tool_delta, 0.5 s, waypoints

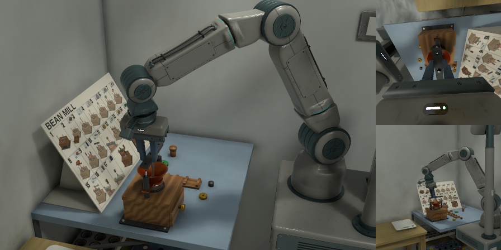R -99 568 933, 6 98 20, -97 0 25, 22. Camera 767, 0 46 89, 100 -1 0

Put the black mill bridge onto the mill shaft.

R503500510500500500478
